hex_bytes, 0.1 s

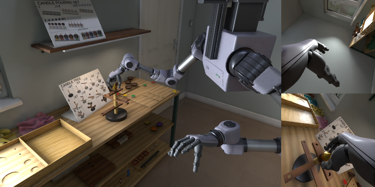R -178 602 1335, 1 100 2, -100 1 -2, 41, tips 15 19 125, 23 75 125, 5 74 125, -11 40 66, -27 37 59. L 163 542 552, -53 61 -59, 78 62 -5, 96, tips 15 12 123, 26 -105 124, 5 -106 125, -16 -106 122, -40 -102 103. Base. Camera 851, 1 44 90, 100 -1 0

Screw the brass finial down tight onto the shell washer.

8037FB80180380E5B1933800800800800800800800800800800800800800800800800800800800800800000800800800800800800800800800800800800800800800800800800
